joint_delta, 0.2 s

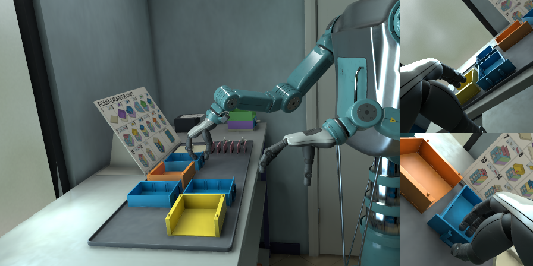R joints 46 4 -38 74 0 -77 45, 607 -91 839, 0 0 -100, 99 -16 0, 24, tips 15 27 124, 21 66 125, 4 66 125. L joints -22 20 -5 141 -7 -51 24, 388 243 883, 42 0 -91, -91 0 -42, 96, tips 15 12 123, 21 -106 124, 4 -106 125. Torso joints 316. Base. Camera 550 993 1184, 5 -97 -23, -100 -2 -9

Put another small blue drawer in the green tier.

R498500500499499503501501t500501499i500500500m500500500
